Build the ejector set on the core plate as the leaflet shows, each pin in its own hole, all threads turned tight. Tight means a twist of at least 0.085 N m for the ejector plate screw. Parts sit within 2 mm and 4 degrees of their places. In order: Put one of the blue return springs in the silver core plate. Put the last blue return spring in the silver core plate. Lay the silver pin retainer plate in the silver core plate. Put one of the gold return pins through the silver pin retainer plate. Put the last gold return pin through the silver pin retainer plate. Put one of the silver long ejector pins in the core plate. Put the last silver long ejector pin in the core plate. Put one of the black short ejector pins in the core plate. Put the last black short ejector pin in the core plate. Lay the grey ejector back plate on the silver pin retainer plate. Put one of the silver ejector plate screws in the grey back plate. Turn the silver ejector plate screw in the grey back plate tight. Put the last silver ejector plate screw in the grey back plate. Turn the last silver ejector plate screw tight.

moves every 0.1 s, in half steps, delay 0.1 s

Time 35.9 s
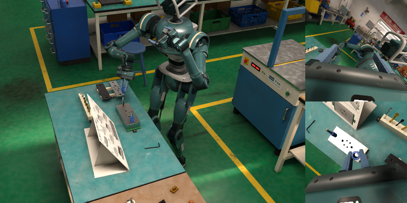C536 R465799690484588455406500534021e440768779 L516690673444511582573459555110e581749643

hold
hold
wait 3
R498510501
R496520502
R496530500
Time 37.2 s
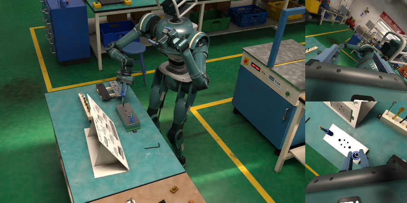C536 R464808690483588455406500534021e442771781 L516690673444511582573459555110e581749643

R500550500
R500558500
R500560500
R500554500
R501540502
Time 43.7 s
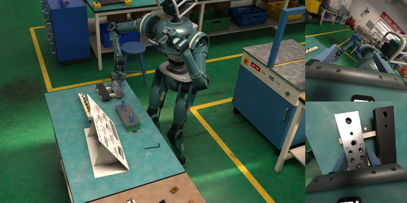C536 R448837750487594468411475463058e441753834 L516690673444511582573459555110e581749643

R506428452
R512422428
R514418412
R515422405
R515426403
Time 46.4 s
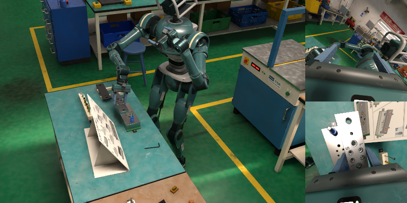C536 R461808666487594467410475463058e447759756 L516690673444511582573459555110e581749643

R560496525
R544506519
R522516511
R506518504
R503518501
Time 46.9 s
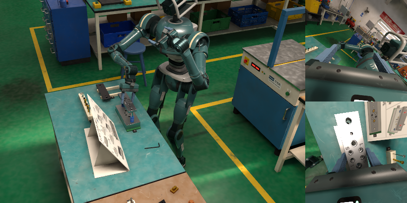C536 R472810670486593467411474463058e448762756 L516690673444511582573459555110e581749643

R503520501
R501526502e503508503
R501528502e503508503
R501524502e503508503
R501516502e503508503
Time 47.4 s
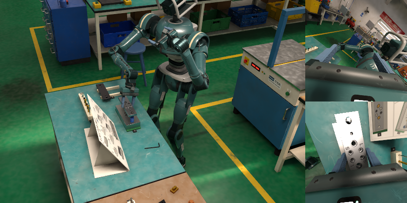C536 R472818670486593467411474463058e450765757 L516690673444511582573459555110e581749643

R501508502e503504501
R501500502
hold
hold
R501494502
hold
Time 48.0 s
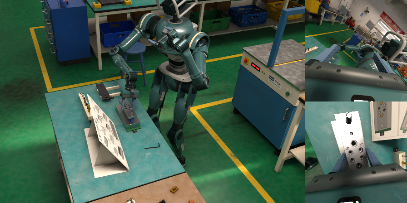C536 R472821670486593467411474463058e451766757 L516690673444511582573459555110e581749643

hold
hold
R501492502
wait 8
R501498502500500500514
hold
hold
hold
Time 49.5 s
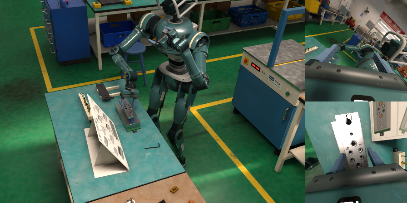C536 R472821670486593467411474463072e451766757 L516690673444511582573459555110e581749643

R500498500
R500484500
R496466500499504498500
R484448502499510498500
R465444504498516496500
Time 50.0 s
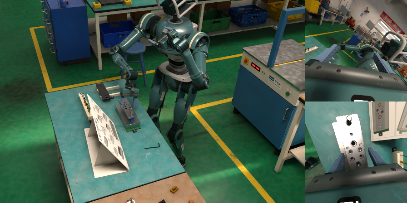C536 R472818670486593467410474464072e450765757 L516690673444511582573459555110e581749643

R446454505499524492500
R433472506498532490460
R424488505496536491460
R421500506494538491460
R416506506493538492463
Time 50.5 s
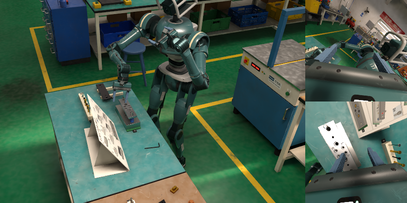C536 R458808671485594468403480487063e445762760 L516690673444511582573459555110e581749643

R416508506493536492500
R416508506493536492500
R418508505493538492500
R416510506493538492500e491494510
R416510506493538492500
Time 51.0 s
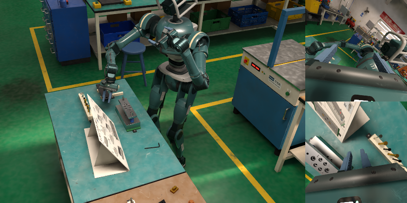C536 R436810673481593468403487521026e443762765 L516690673444511582573459555110e581749643

R417508508493536492500
R417506508493536492500
R421506506493536492500
R431506505495532493500
R451504503496522495500
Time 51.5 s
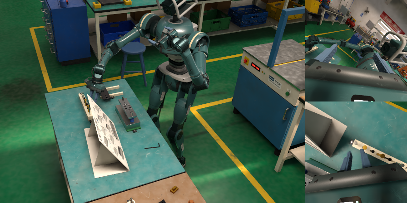C536 R414812675477592469415497553026e442761765 L516690673444511582573459555110e581749643

R470502501497512499500
R487502501500506500500
R496500502500502500500
hold
hold
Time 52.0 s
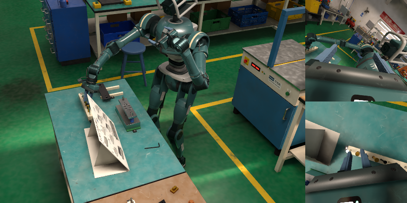C536 R407813676476593470422500562026e443760763 L516690673444511582573459555110e581749643

hold
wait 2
R500510500
R503522501
R503534501
R503536501
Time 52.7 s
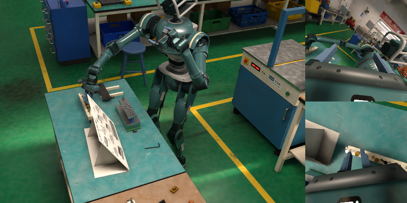C536 R407815676476592470422500562026e443761764 L516690673444511582573459555110e581749643

R501528502
R501518502
R500508500
hold
hold
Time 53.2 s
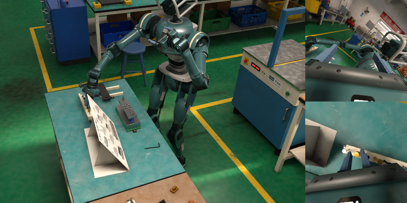C536 R407821677476592470422500562026e445763763 L516690673444511582573459555110e581749643

R500500500500500500474
hold
hold
hold
hold
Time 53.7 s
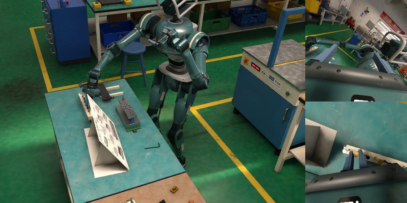C536 R407821676476592470422500562015e445763763 L516690673444511582573459555110e581749643

hold
R500488500
R500474500
R498450501
R504434500
R520426496500496500500e483474507
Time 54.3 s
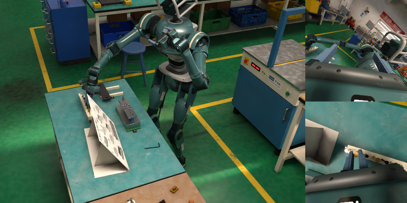C536 R407814676476592470422500562015e443762764 L516690673444511582573459555110e581749643

R542434492500492500500e487478505
R574454485500486500500e494490502
R596470480500482500500
R610480479500478500500
R614482477501478497500
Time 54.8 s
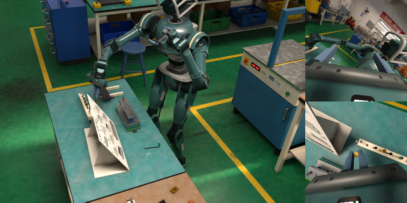C536 R421801673479592468416500555015e441758765 L516690673444511582573459555110e581749643

R616482477501478497500
R613482476500478500500
R614484477500476500500
R614482477500476500500
R610482479499478498500
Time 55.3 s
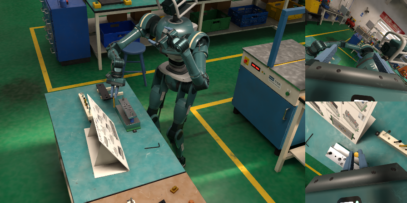C536 R454796667487592464406500535015e446760759 L516690673444511582573459555110e581749643

R604484479499480498500e525494462
R580488485500484500500
R552490490500490500500
R524496495
hold
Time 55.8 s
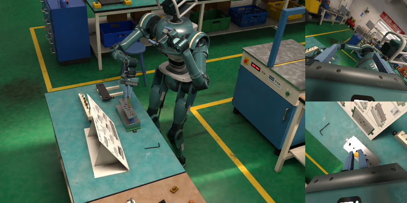C536 R475793662492592463402500521015e452760750 L516690673444511582573459555110e581749643

R500500500
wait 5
R500510500
R498520501
R498528501499500498500
R500532500
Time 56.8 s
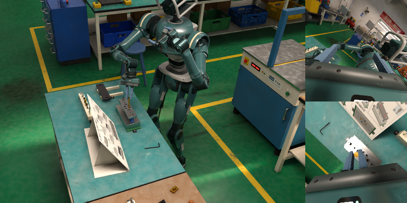C536 R475795662492592463402501521015e452761750 L516690673444511582573459555110e581749643

R500544500
R500554500
R500558500
R500556500
R500548500
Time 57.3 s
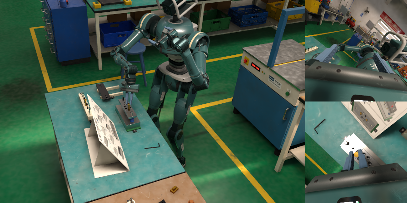C536 R475805662493592462402501521015e454766753 L516690673444511582573459555110e581749643

R500538500
R500526500
R500516500
R500508500
hold
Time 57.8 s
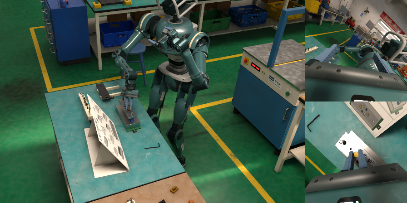C536 R475816662493592462402501521015e456770754 L516690673444511582573459555110e581749643

hold
hold
R500500500500500500510
hold
hold
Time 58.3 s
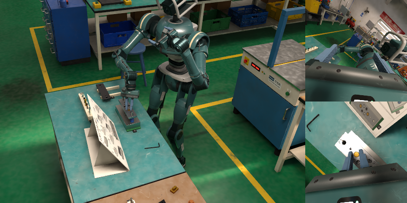C536 R475817662493592462402501521023e456770754 L516690673444511582573459555110e581749643

hold
R498492501
R496482502
R483474507502504499500
R461470516502508499500
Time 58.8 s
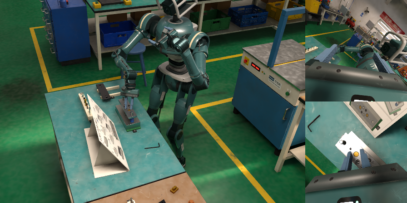C536 R474814663493592462402501522025e455769754 L516690673444511582573459555110e581749643

R435476526500514500500e466484529
R413492535500518500500e461488542
R402502540500522500500
R396504540500522500500
R396504540503522501500
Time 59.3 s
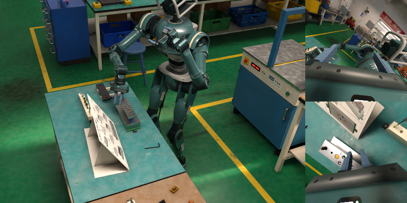C536 R455811671488593464407501536025e447767762 L516690673444511582573459555110e581749643

R396504542503524501500
R396506542501524502500
R396506542500522500500
R396504542500522500500
R396504542502522499500e481484527
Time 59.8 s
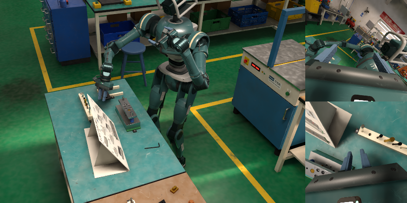C536 R427812682481593468416501554025e441765773 L516690673444511582573459555110e581749643

R398504541503522501500e483482522
R404502539501522502500e487486516
R418502533501518502500e492490512
R441502524500512500500
R467500514500508500500
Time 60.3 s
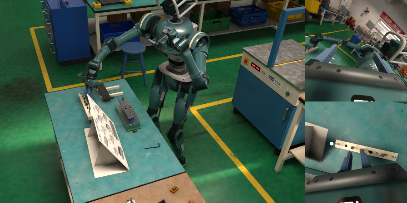C536 R403813692475593474427500569025e437762779 L516690673444511582573459555110e581749643

R487500505
R498500501
hold
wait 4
R500510500
R500522500
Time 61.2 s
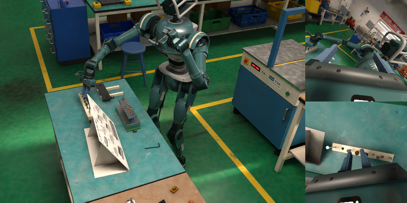C536 R400813693474593474429500570025e437761779 L516690673444511582573459555110e581749643

R500534500
R499538498
R499530498
R500516500
R502506499
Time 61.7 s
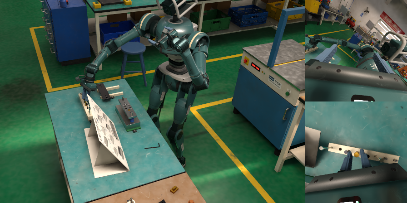C536 R400820693474593474429500570025e439764778 L516690673444511582573459555110e581749643

hold
hold
R500500500500500500475
hold
hold
hold
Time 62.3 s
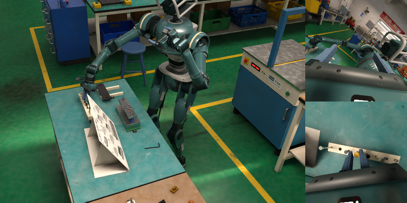C536 R400821693474593474429500570016e439764778 L516690673444511582573459555110e581749643

hold
hold
R500490500
R500480500
R500458500
R503442501
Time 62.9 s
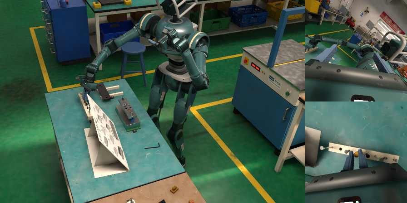C536 R400819693474593474429500570015e439764778 L516690673444511582573459555110e581749643

R510432498500498500500
R526434494500494500500
R551448488500488500500e491482504
R575464482500484500500
R593478479500482500500
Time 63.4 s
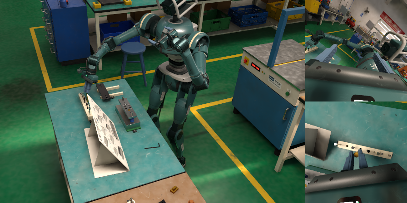C536 R406803692475593473426500567015e436759779 L516690673444511582573459555110e581749643

R601484478500480500500
R603486477502478499500
R603486477501478497500
R603484477499478498500
R603484477499478498500
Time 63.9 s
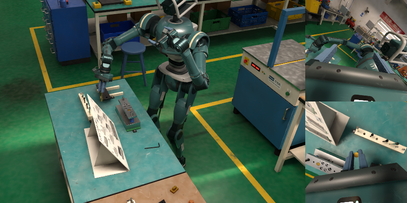C536 R432799686481593469415500553015e437761776 L516690673444511582573459555110e581749643

R601484478500480500500
R602484476500480500500e516500461
R599484477500480500500e518496458
R591486480499480498500
R568490485499484498500
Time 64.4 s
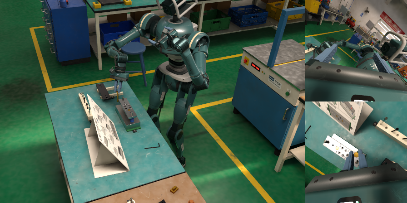C536 R458794680487593466407500536015e442761767 L516690673444511582573459555110e581749643

R544492491500490500500
R522494495
R507498497
hold
hold
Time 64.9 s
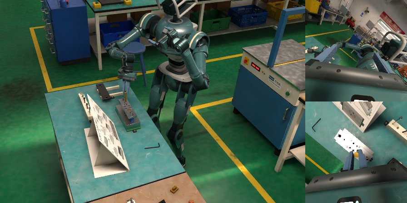C536 R469793677490593465404500528015e444761762 L516690673444511582573459555110e581749643

hold
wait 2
R500510500
R500520500501500497500
R500530500
R499534498
